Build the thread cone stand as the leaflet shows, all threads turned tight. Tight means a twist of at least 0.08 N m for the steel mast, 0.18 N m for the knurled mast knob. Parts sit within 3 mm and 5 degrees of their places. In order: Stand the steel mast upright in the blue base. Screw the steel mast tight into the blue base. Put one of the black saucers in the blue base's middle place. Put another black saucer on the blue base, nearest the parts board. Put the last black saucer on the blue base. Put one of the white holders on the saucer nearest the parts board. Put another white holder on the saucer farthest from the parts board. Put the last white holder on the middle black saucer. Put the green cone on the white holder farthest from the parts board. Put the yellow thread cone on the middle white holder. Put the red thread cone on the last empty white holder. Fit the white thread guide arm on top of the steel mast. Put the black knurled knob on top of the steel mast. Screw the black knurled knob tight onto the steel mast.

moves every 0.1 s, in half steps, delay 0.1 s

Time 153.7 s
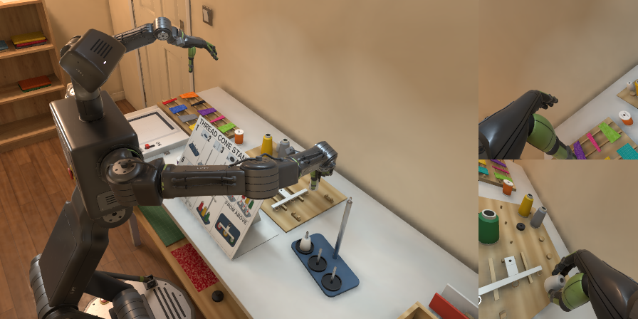C538 R577723508500600500530500595023t515526624i524564626m506564625r490543556l478542551e522655431 L474670626523596514417527451096t515512623i521394624m504394625r487393622l472396602e371658606

R458478399500492500500i499490497e480476399
R454492378500492500500t502516496i498489497m500495498
R452498374500492502500
R450502376500492502500
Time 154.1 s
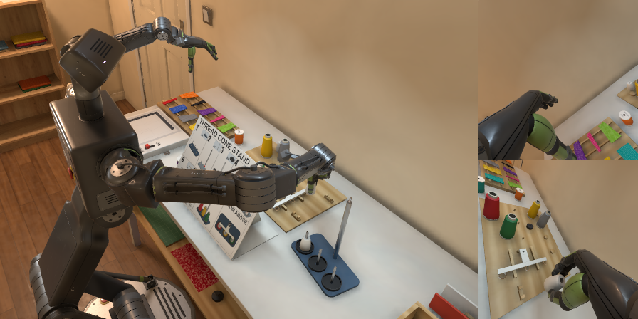C538 R570716490501600500526500597023t515526625i524564626m506564625r490543556l478542551e518649411 L474670625523596513417527451096t515512623i521394624m504394625r487393622l472396602e371658606

R450500376500492502500
R450500376500492502500
R454500376500492500500
R474500373498492500500
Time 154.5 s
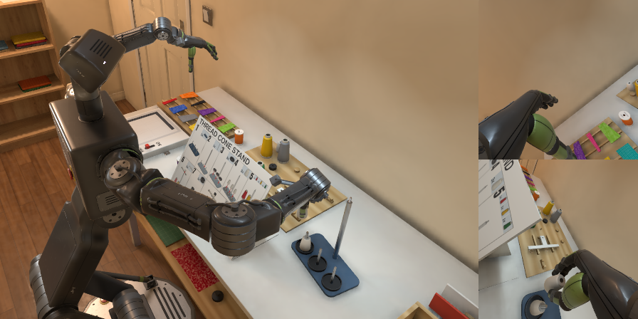C538 R559716464500600501521499598023t515526625i524564626m506564625r490543556l478542551e506655386 L474670625523596514417527451096t515512623i521394624m504394625r487393622l472396602e371658606

R502498374498492502500
R544498390500494502500
R583500411500496502500
R596500435498496500500
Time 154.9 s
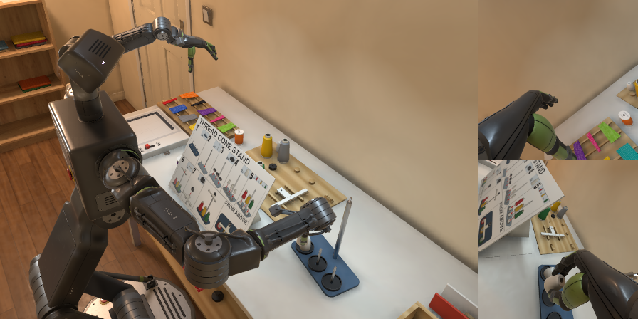C538 R560716438500600501516499599023t515526625i524564626m506564625r490543556l478542551e496660375 L474670625523596514417527451096t515512623i521394624m504394625r487393622l472396602e371658606

R592500451
R569514466
R537534481
R512534492
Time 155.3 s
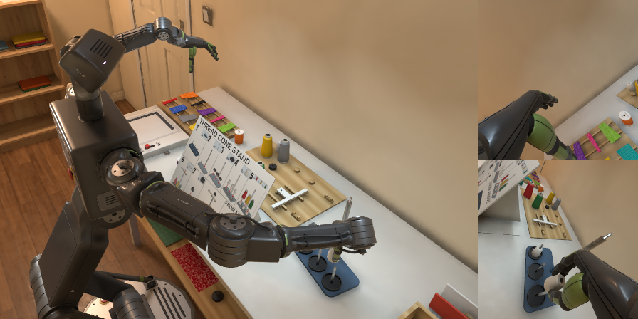C538 R579718427499600500514500599023t515526625i524564626m506564625r490543556l478542551e507659387 L475671625523596514417526451096t515512623i521394624m504394625r487393622l472396602e371658606

R502516498
hold
hold
hold
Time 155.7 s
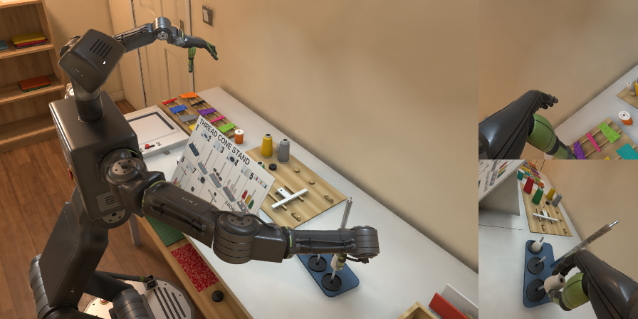C538 R581722425500600500514500599023t515526625i524564626m506564625r490543556l478542551e509661390 L474670625523596514417527451096t515512623i521394624m504394625r487393622l472396602e371658606

hold
Rt501516496
R496496500
hold
hold
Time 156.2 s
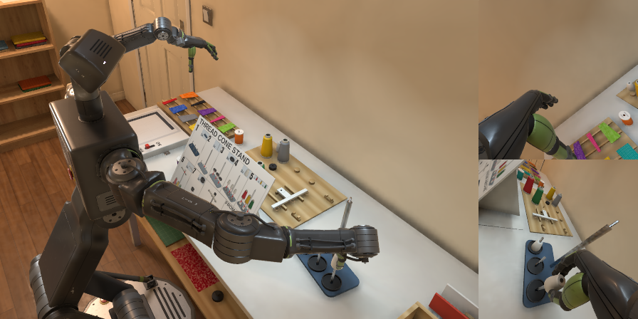C538 R581722426500600500514500599023t514526625i524564626m506564625r490543556l478542551e509661390 L474670625523596514417527451096t515512623i521394624m504394625r487393622l472396602e371658606

R498498500
R496506500
R496516500
R496528500
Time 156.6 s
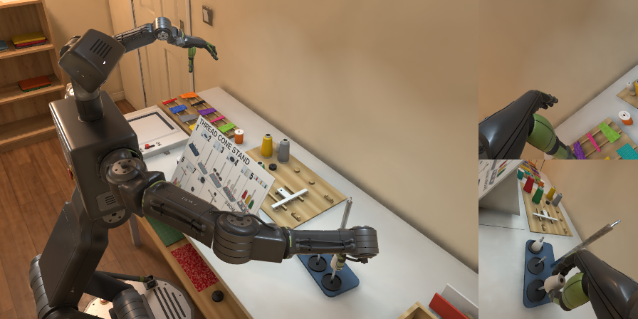C538 R581724426500600500514500599023t514526625i524564626m506564625r490543556l478542551e509661390 L474670625523596514417527451096t515512623i521394624m504394625r487393622l472396602e371658606

R496538502
R498550500
R498556500
R498550500
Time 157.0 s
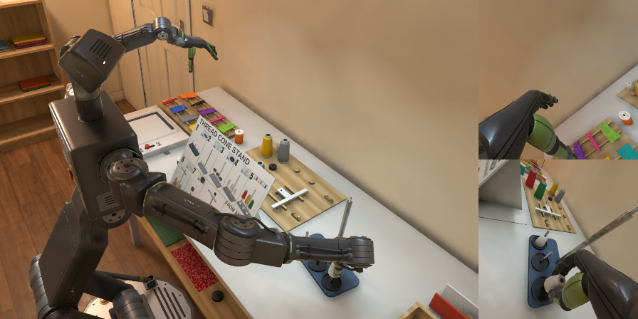C538 R581733426500600500514500599023t514526625i524564626m506564625r490543556l478542551e510665391 L474670625523596514417527451096t515512623i521394624m504394625r487393622l472396602e371658606

R498536498
R498526500e504526508
R498520500
R496512498
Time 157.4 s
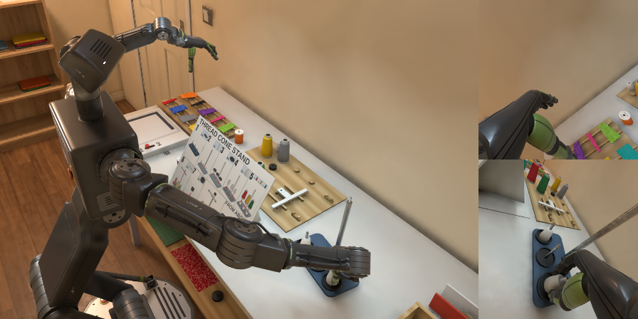C538 R581742426500600500514500599023t514526625i524564626m506564625r490543556l478542551e511670393 L474670625523596514417527451096t515512623i521394624m504394625r487393622l472396602e371658606

hold
hold
Rt501512497i499492497m500497499
Rt500504499i500497499m500499499
Rt500499500i500501500m500501500
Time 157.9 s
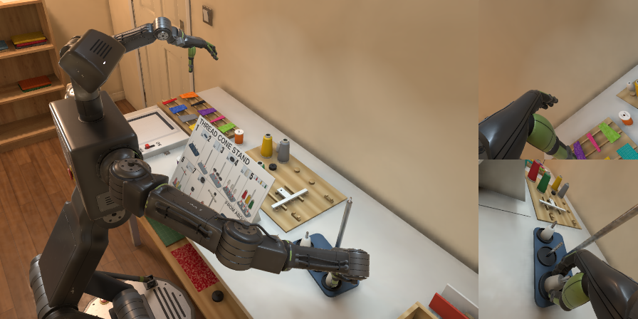C538 R581743426500600500514500599024t514526624i524564626m506564625r490543556l478542551e511671393 L474670625523596514417527451096t515512623i521394624m504394625r487393622l472396602e371658606

Rt500497500i500503500m500503500
Rt500495500i499505500m500505500
Rt501493500i499510500m500508500r500498503l500498504
Rt501497500i500507500m500506500r500498506l500499503
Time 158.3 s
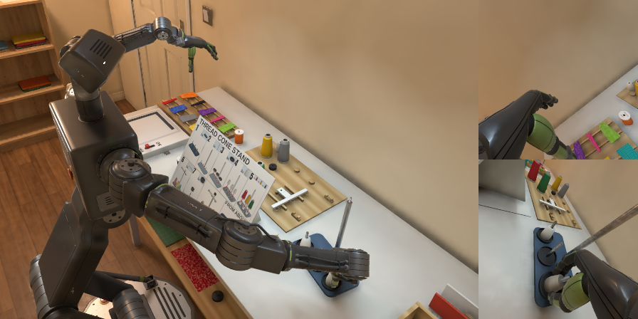C538 R581743426500600500514500599032t514521625i523569626m506569625r490543556l478542551e511671393 L474670625523596514417527451096t515512623i521394624m504394625r487393622l472396602e371658606

Rt501500500i500503499r500500505l501498506
Rr500500502l500500503
Ri500499500r500500502l500500503
Rr500500502l500500502
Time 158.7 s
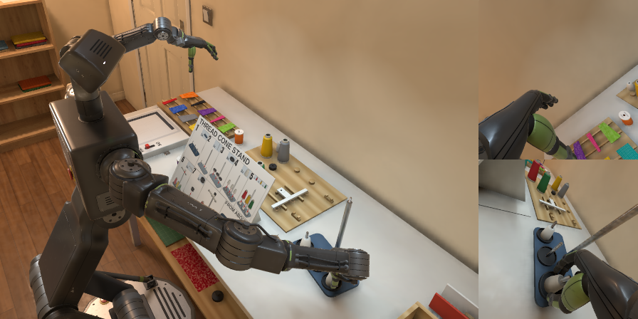C538 R581743426500600500514500599039t515520625i523574625m506573625r490541562l478540557e511671393 L474670625523596514417527451096t515512623i521394624m504394625r487393622l472396602e371658606

Rr500500502
Rr500500502
R498492500l501500501
R498468500
R498438500r500499501l500499501
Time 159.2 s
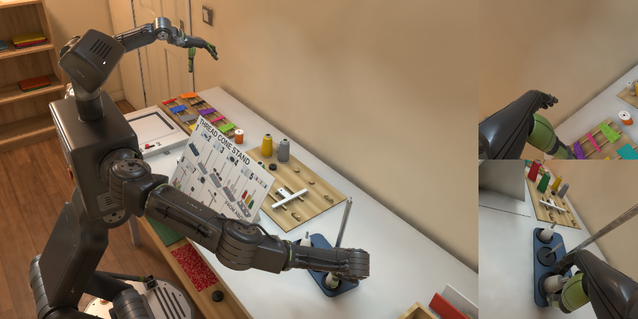C538 R581742426500600500514500599038t515520625i523573626m506573625r490541564l478540558e511671393 L474670625523596514417527451096t515512623i521394624m504394625r487393622l472396602e371658606

R498412502l500499501
R496398500r500499501
R496394500
R498394500e498462498
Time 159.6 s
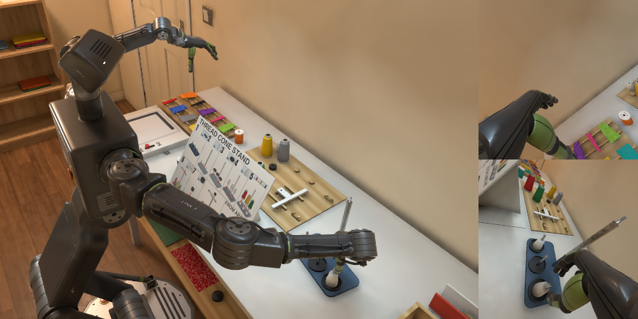C538 R581723426500600500514500599038t515520625i523573626m506573625r490540566l478539560e509665389 L474670625523596514417527451096t515512623i521394624m504394625r487393622l472396602e371658606

R498394502
R498394502
R498396500
R498394500
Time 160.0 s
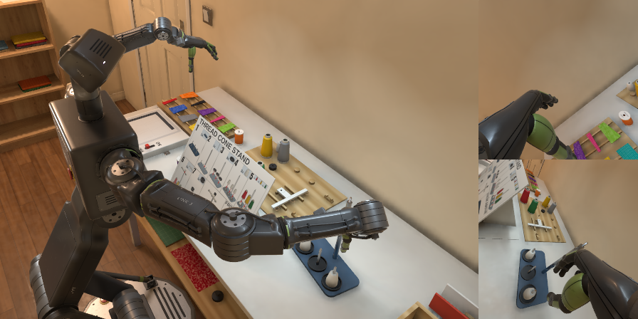C538 R581700426500600500514500599038t515520625i523573626m506573625r490540566l478539560e508657388 L475670625523596514417527451096t515512623i521394624m504394625r487393622l472396602e371658606

R496396500
R496400500e513456530
R498416500e511460532
R498436500e511468530
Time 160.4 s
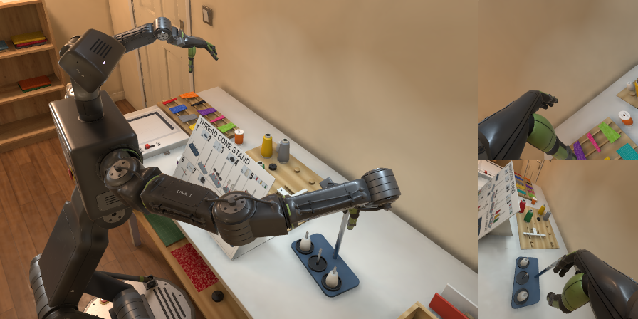C538 R581679426500600500514500599038t515520625i523573626m506573625r490540566l478539560e509650393 L474670625523596514417527451096t515512623i521394624m504394625r487393622l472396602e371658606

R496464500
hold
hold
R498500500
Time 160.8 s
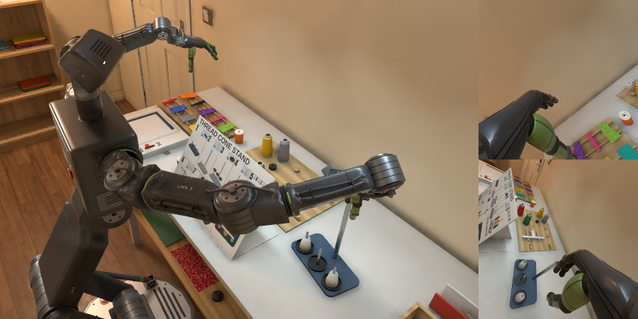C538 R581672426500600500514500599038t515520625i523573626m506573625r490540566l478539560e510645396 L474670625523596514417527451096t515512623i521394624m504394625r487393622l472396602e371658606

hold
hold
B501500504
B503502515
R498498500 B507504531
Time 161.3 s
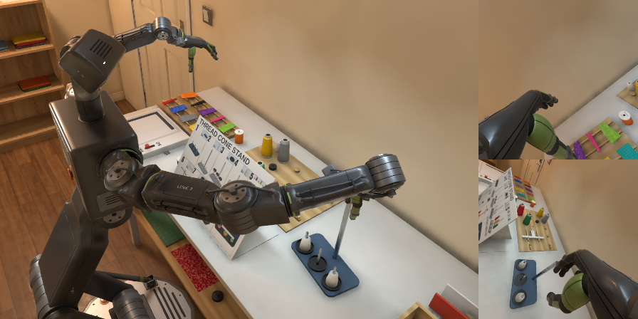C538 R581672426500600500514500599038t515520625i523573626m506573625r490540566l478539560e511645397 L474670625523596514417527450096t515512623i521394624m504394625r487393622l472396602e371658606

B510507546
B513509558
B514510566
B515510570
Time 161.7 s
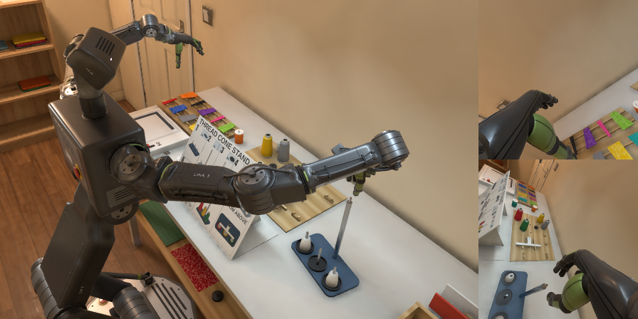C538 R588673453500600500501500600038t515520625i523573626m506573625r490540566l478539560e522645415 L457670637521596517424527440096t515512623i521394624m504394625r487393622l472396602e356658605

B515510569
B514509563
B512508554
B509506542
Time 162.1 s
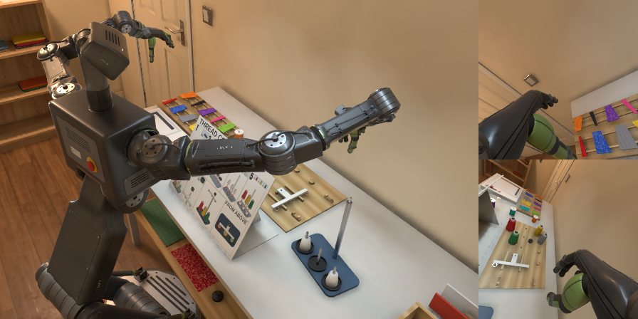C538 R592673499500600500480500598038t515520625i523573626m506573625r490540566l478539560e535645447 L425670652517596520438527426096t515512623i521394624m504394625r487393622l472396602e334658599

B506504528
hold
hold
hold
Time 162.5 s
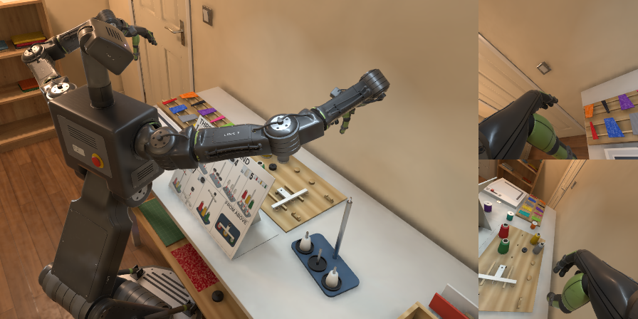C538 R590672519500600499472501596038t515520625i523573626m506573625r490540566l478539560e538645462 L410671656515596522445527421096t515512623i521394624m504394625r487393622l472396602e324658595

hold
hold
hold
hold
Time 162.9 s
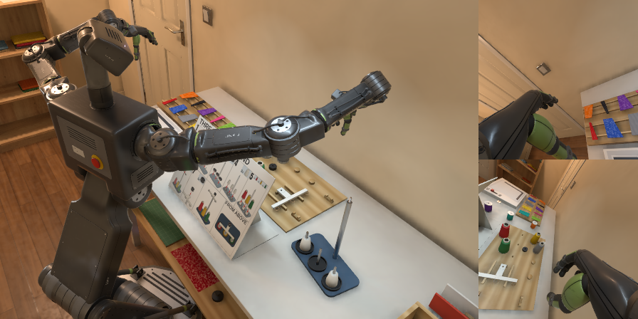C538 R591673517500600500472500596038t515520625i523573626m506573625r490540566l478539560e538645461 L411670655515596522445527421096t515512623i521394624m504394625r487393622l472396602e325658595

hold
hold
hold
R486512523500506500500t500498500i500502500m500502500
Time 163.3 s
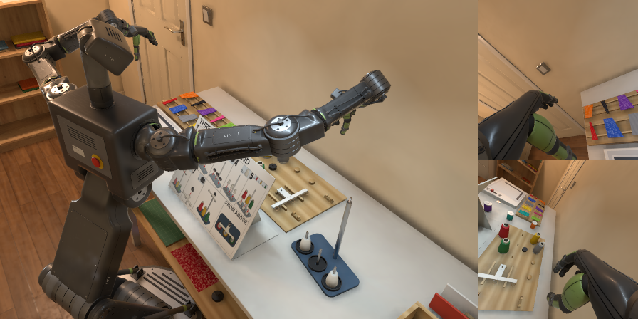C538 R591673517500600500472500596038t515520625i523573626m506573625r490540566l478539560e538645461 L411670655515596522445527421096t515512623i521394624m504394625r487393622l472396602e325658595

R475530550500514500500
R464546572500520500500
R458552587500524500500
R452558595500528500500
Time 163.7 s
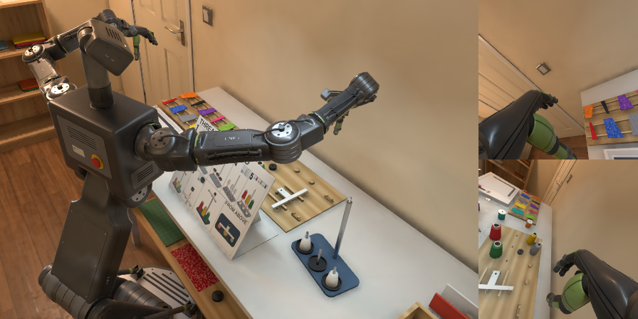C538 R586679527500600499481501598042t515518625i523575626m506575625r490540566l478539560e539649458 L411670655515596522445527421096t515512623i521394624m504394625r487393622l472396602e325658595

R452560597501528498500e505506515
R451560599503528499500e503500525
R451558599503528499500
R453560598502528501500
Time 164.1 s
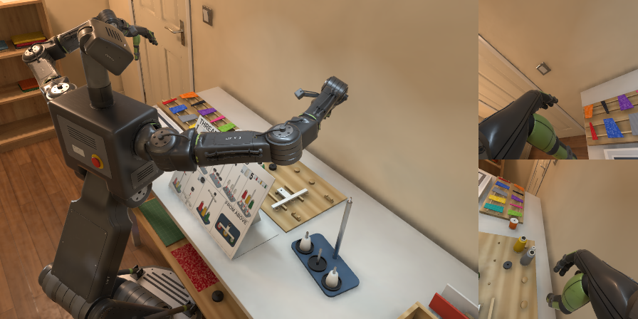C538 R576692548500600499501501600042t515518625i523575626m506575625r490540566l478539560e539650461 L411670655515596522445527421096t515512623i521394624m504394625r487393622l472396602e325658595

R453560598500528500500
R453562598501528498500
R453560599501528498500e491494585
R453560598503528499500e486494598
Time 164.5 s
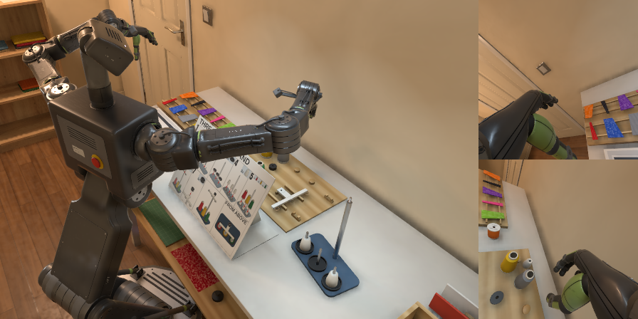C538 R567706569500600499522501598042t515518625i523575626m506575625r490540566l478539560e540651474 L411670655515596522445527421096t515512623i521394624m504394625r487393622l472396602e325658595

R456562592501526498500
R467572569501520498500
R481578542501514498500
R494572515
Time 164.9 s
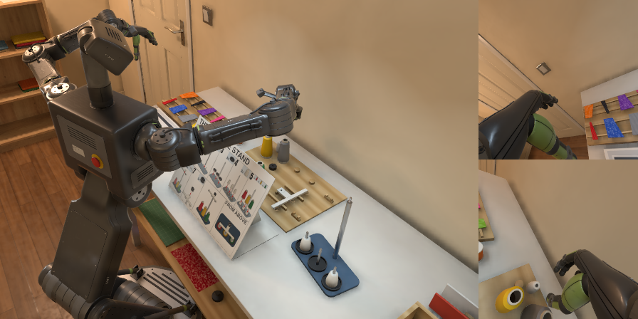C538 R558718587500600499537501593042t515518625i523575626m506575625r490540566l478539560e536652493 L411670656515596522445527421096t515512623i521394624m504394625r487393622l472396602e325658595

R499558502502502501500e494526519
R502530496
hold
R499498497
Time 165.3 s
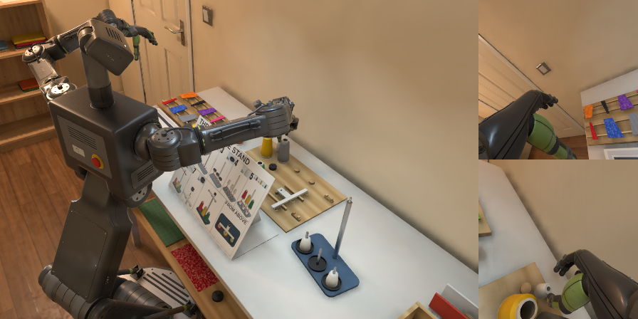C538 R556733591499600499542501591042t515518625i523575626m506575625r490540566l479539560e535657498 L411670655515596522445527421096t515512623i521394624m504394625r487393622l472396602e325658595

R499498497
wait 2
R502498496
R502498494
hold
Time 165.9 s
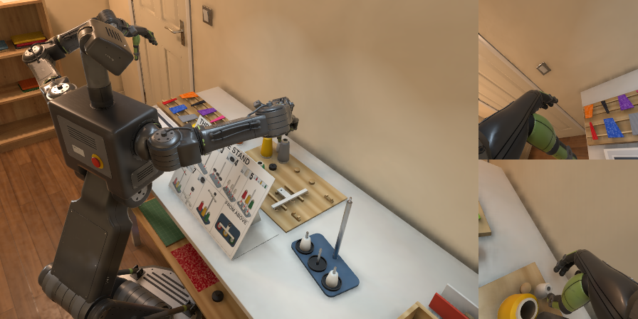C538 R557733591500600500542501591042t515518625i523575626m506575625r490540566l479539560e535657498 L411670655515596522445527421096t515512623i521394624m504394625r487393622l472396602e325658595

hold
hold
R496516494
R494534489
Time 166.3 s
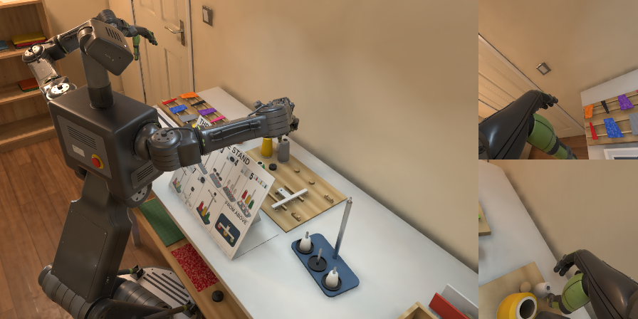C538 R557733591500600500542500591042t515518625i523575626m506575625r490540566l478539560e535657498 L411670655515596522445527421096t515512623i521394624m504394625r487393622l472396602e325658595

R496538490
R498532495
R497530497
R499526497
